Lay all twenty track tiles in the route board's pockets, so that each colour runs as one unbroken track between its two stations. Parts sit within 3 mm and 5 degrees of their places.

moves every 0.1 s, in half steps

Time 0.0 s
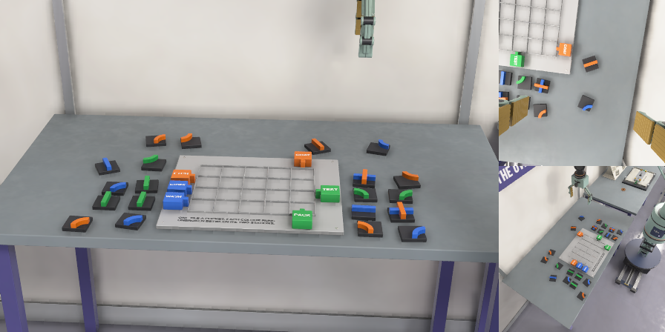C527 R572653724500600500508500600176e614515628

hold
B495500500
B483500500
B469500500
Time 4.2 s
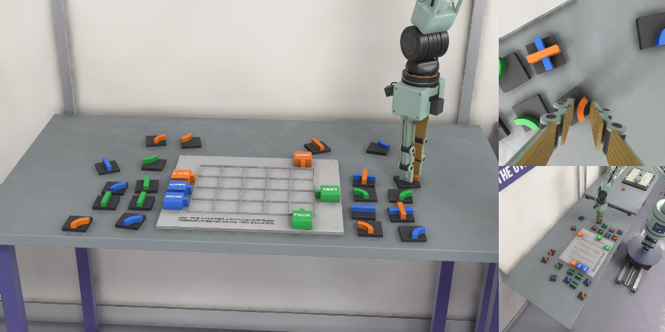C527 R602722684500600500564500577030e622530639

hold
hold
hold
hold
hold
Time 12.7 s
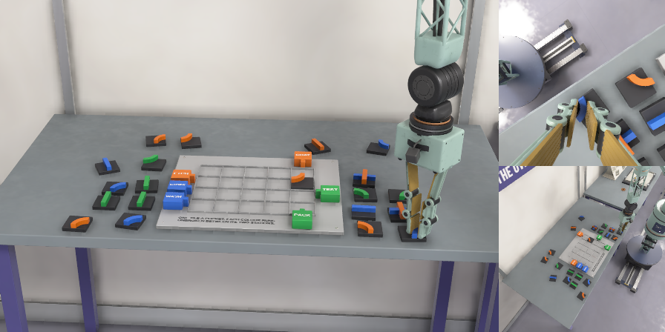C527 R593722616500600500430500572016e598519610

R496432503500502500500
R472434519500516500500
R439460543498530499500
R420482555496536498500
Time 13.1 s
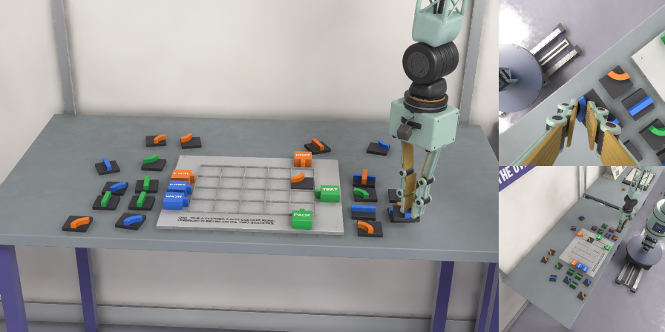C527 R587710620500600500439500579016e604510602

R413494559500536500500
R411502559504536502500
R413502559503536504500
R412500560503536504500
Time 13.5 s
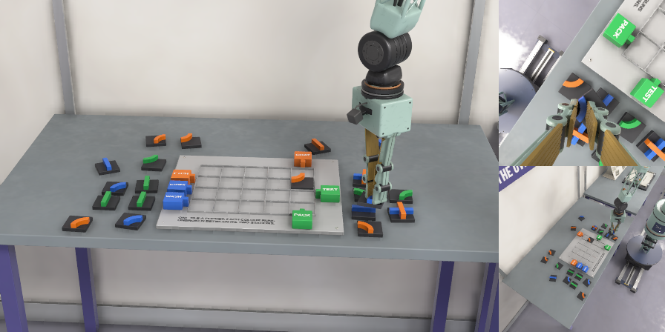C527 R568709633502600499463502593016e598515603

R412502560503536504500
R413502559503536504500
R415502560504536505500
R413502559504536505500
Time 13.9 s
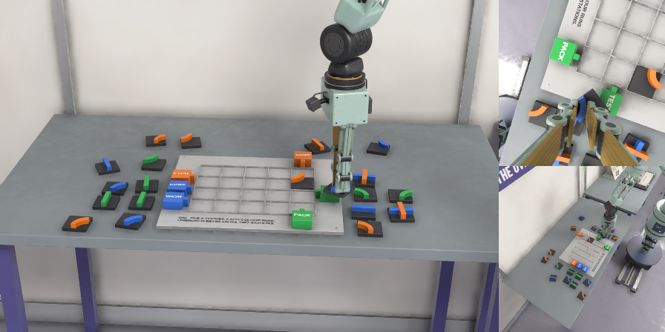C527 R550709646502600499490501600016e591522607

R413500559503536504500
R413500559503536504500
R413502559503536504500
R413502559504536505500
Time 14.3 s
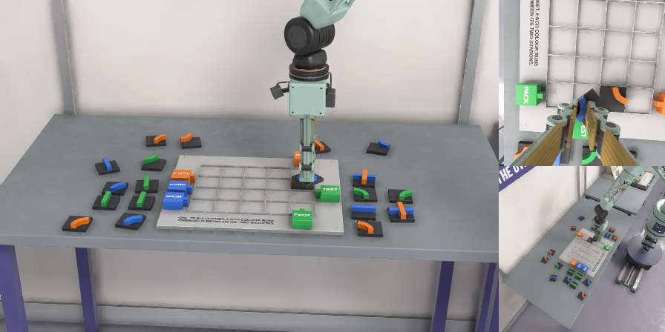C527 R531709659502600498518501598016e583531611

R415502560504536505500
R415502560503536504500
R412502560503536504500
R413502559503536504500
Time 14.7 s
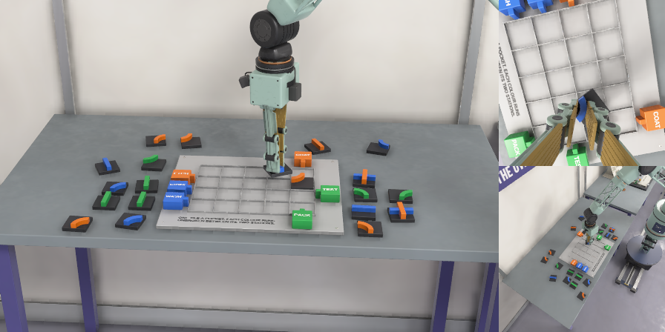C527 R512709672502600498544501590016e575543616

R415502560504536505500
R415502560504536505500
R416504558504534505500
R424512551504532505500
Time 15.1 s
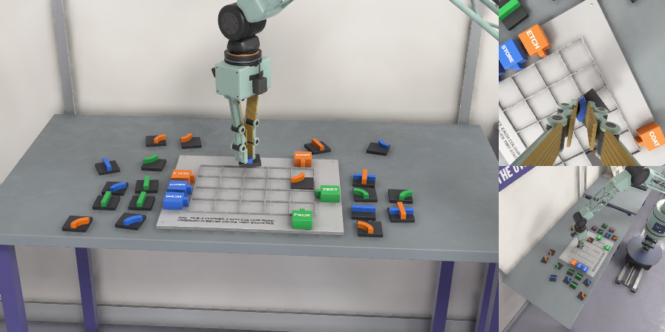C527 R494709684502600498567500574016e566558621

R438518542504528505500
R465514525504516505500
R489506508
R500500500503500504500
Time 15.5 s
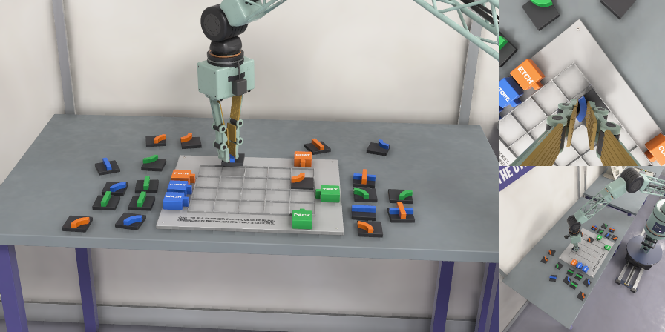C527 R485711690501600499576499565016e562568624

hold
hold
R501522498
R501542498
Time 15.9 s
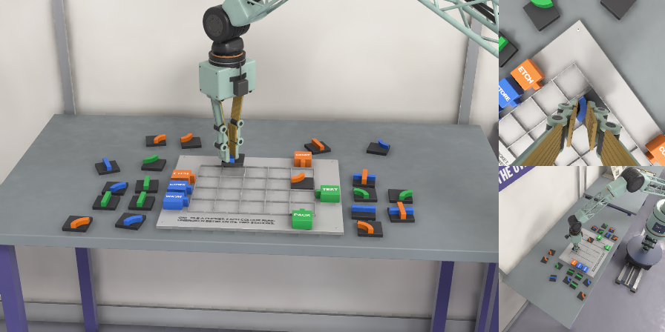C527 R486712690500600500576500565016e562568624

R499544497
R498524499
R500508500
R500508500500500500514
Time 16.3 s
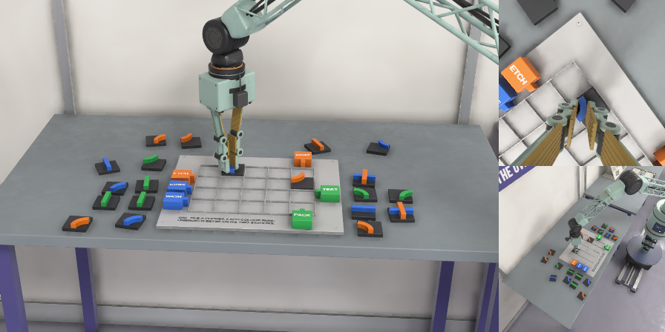C527 R485719690500600500576500565016e561571625

R500502500500500500508
R500500500
hold
hold
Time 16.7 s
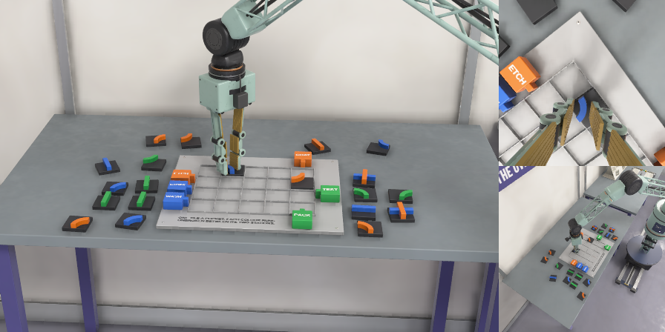C527 R485719690500600500576500565030e561571625

hold
hold
hold
hold
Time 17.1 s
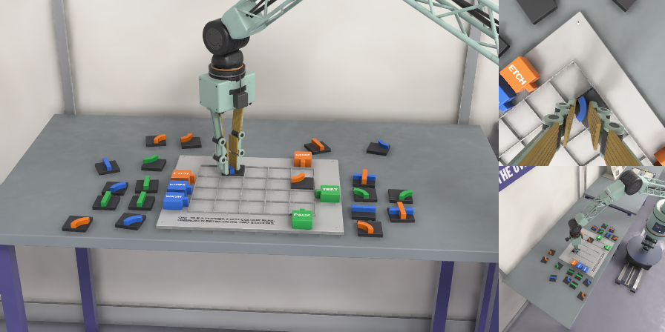C527 R485719690500600500576500565025e561571625

hold
R500474500
R506454497
R539458486
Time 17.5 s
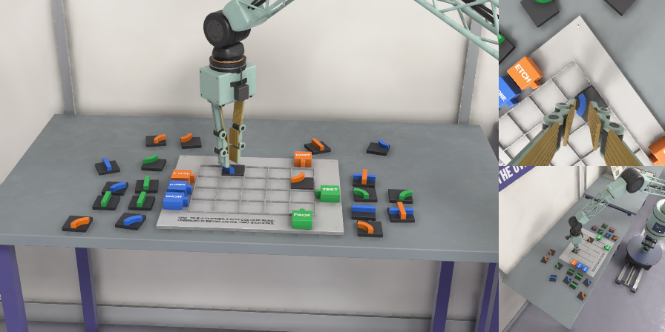C527 R487713689500600500576500565025e562568624

R573482477500500500506
R594496467
R597496465
R599498466498498499500
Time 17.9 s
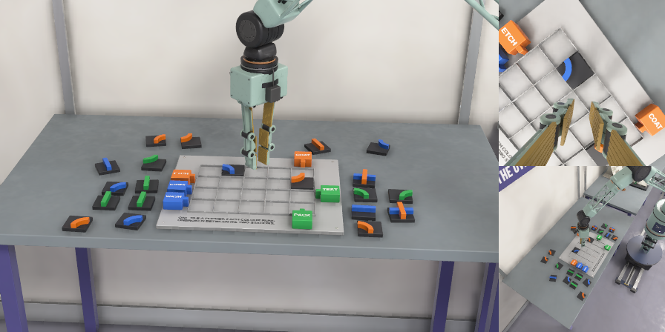C527 R506712682498600501576500565031e572551621

R601498467497498496500
R602498465
R599500466
R599500466
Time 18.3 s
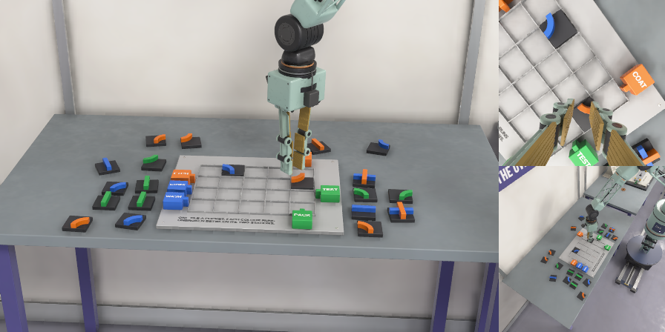C527 R528712675498600501576500566031e582539620

R599500466497498496500
R601500467
R601500467
R600500464
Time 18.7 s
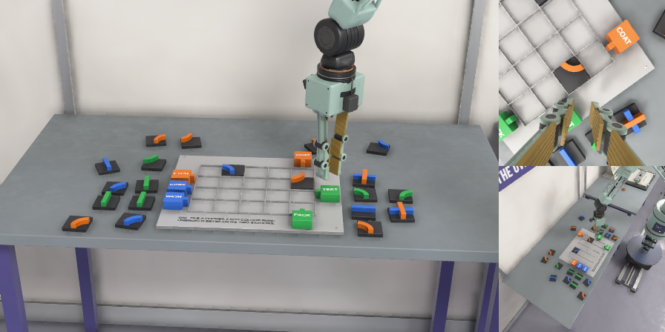C527 R550712667498600502575500566031e593529618

R596502467
R585510470497498496500
R568520477
R539518486
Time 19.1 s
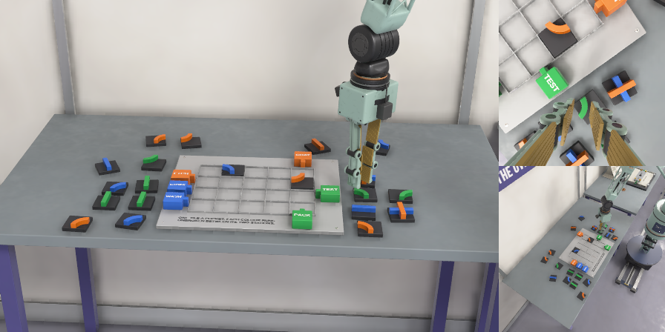C527 R567715661498600501574501567031e601524619

hold
hold
hold
R500500500499500497500
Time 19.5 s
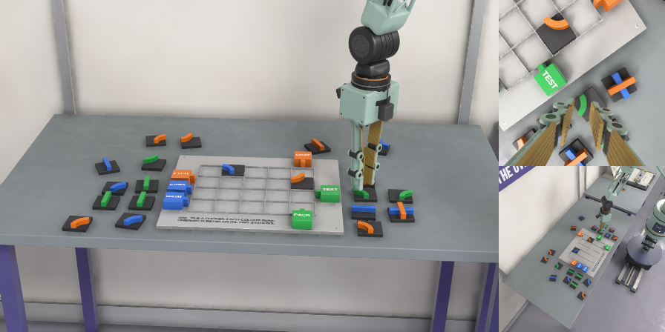C527 R567715661499600500574500567031e601525620

hold
R500512500
R499534502
R499540502
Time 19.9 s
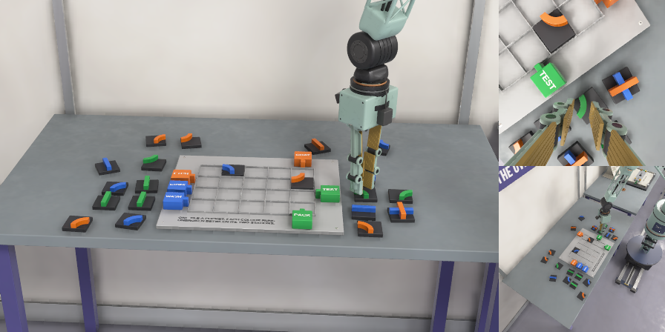C527 R567720661500600500574500567031e599527621

R500526500
R503508499
hold
R499502502
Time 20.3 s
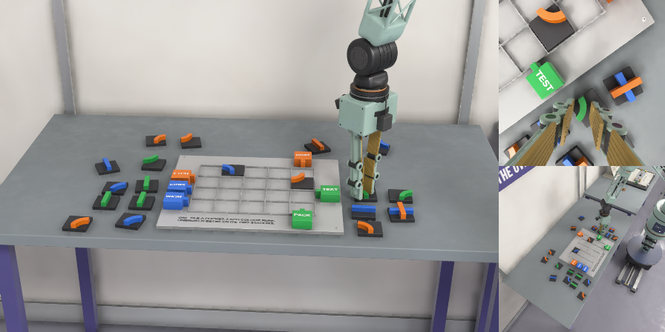C527 R568722661500600500574500567031e598529623

hold
R500500500500500500469
hold
hold
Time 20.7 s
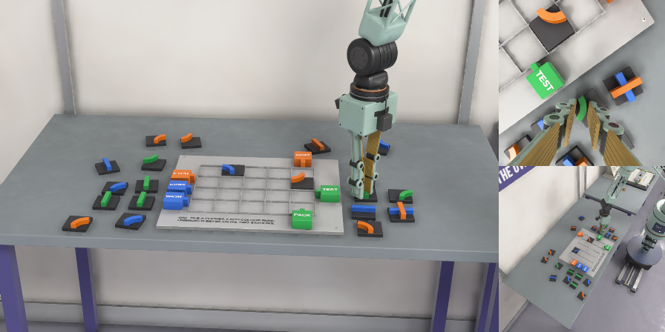C527 R567722661500600500574500567017e598529623

hold
hold
hold
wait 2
R500466500
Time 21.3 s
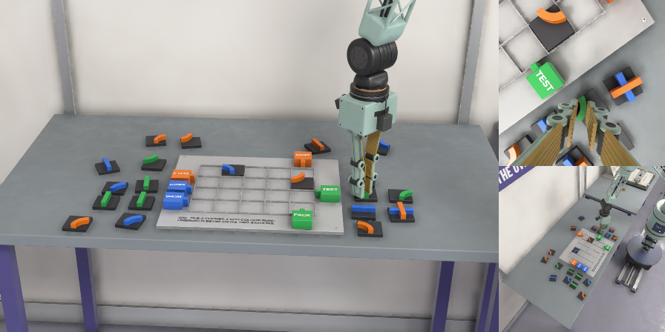C527 R568721661500600500574500567016e598529623

R495434497
R473432483
R442458472
R424482465499502497500
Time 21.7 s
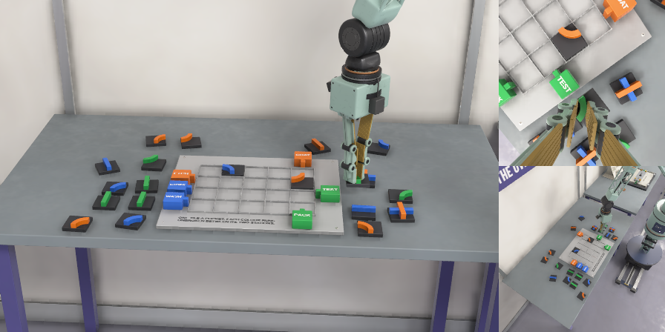C527 R559709657500600501575499567016e599522615

R418494462
R417502459499502502500
R417500459
R417500459
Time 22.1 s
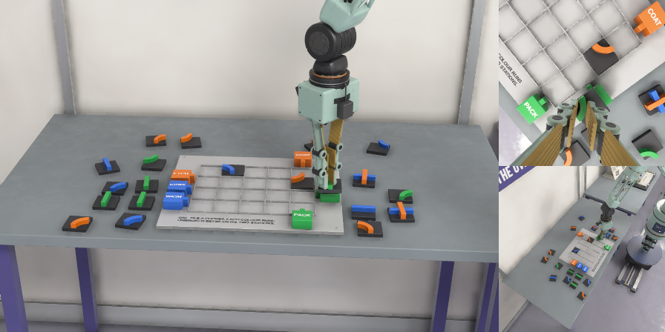C527 R541709649501600501576498565016e588524607

R419502460498502504500
R428510465
R442516472
R467512485
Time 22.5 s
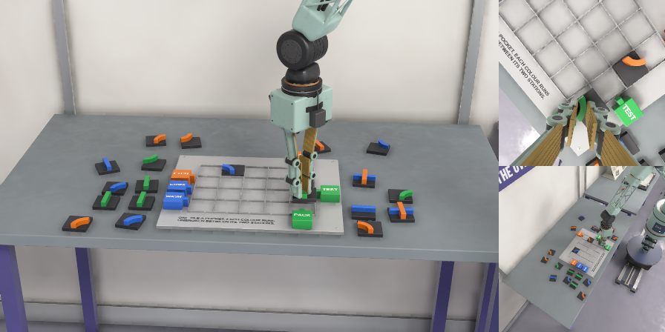C527 R527711642502600500576498565016e578528602

hold
R503500499
hold
R500500500
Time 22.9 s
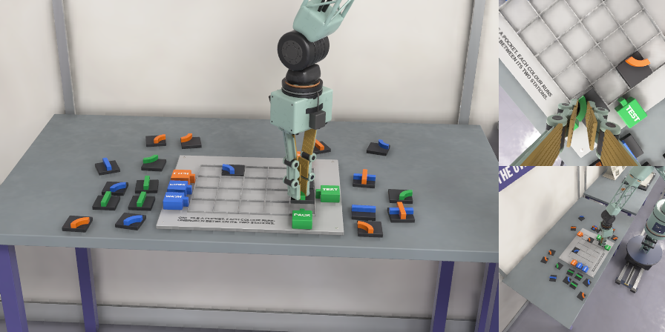C527 R527711641500600500576500565016e578528602

hold
hold
R497500501
hold
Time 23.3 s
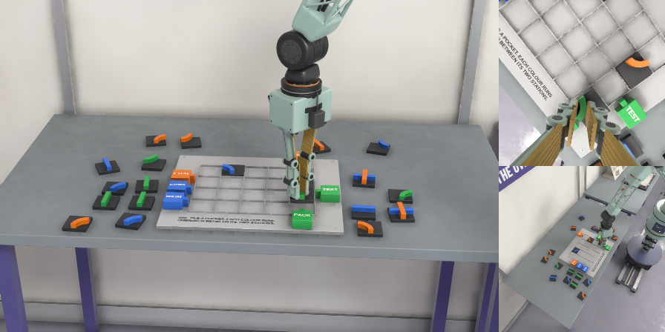C527 R527711642500600500576500565016e578528602

hold
hold
R503520499
R503540499
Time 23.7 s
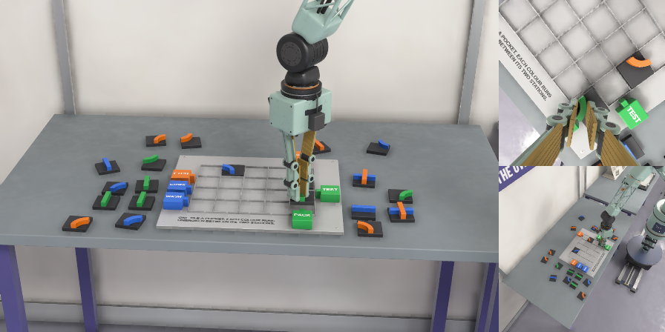C527 R527714642500600500576500565016e578529602

R500540500
R500522500
R501510498
R500508500500500500515
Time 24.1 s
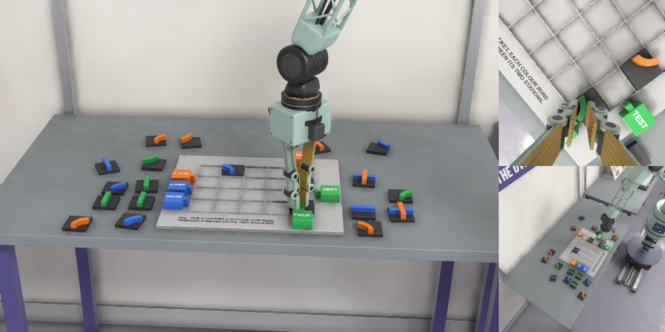C527 R527719641500600500576500565016e575533604

R500502500500500500508
hold
hold
hold
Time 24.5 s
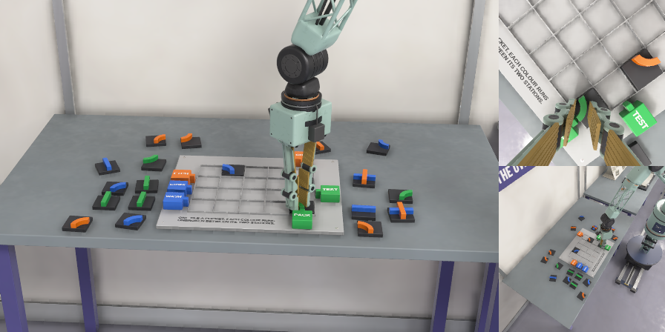C527 R527719642500600500576500565024e575533604

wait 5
R503502499
hold
hold
hold
